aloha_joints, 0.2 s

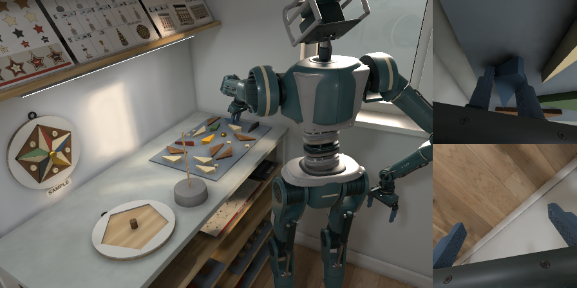R joints -44 38 -21 91 -163 37 -81, 39 -334 630, 0 2 -100, 95 33 1, 110. L joints 78 13 -115 38 82 -54 68, 670 222 890, 32 19 -93, -52 85 0, 28. Torso joints 504. Base. Camera -1056 490 1700, 87 -8 -48, -13 -99 -8
[1.366, 0.222, -2.002, 0.671, 1.436, -0.939, 1.185, 0.26, -0.770, 0.666, -0.370, 1.595, -2.845, 0.639, -1.407, 1.00, 0.504, 0.000, 0.000, 0.000]

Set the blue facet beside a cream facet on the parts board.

[1.445, 0.281, -2.031, 0.834, 1.424, -0.975, 1.273, 0.21, -0.768, 0.665, -0.370, 1.592, -2.845, 0.638, -1.408, 1.00, 0.505, 0.000, 0.000, 0.000]
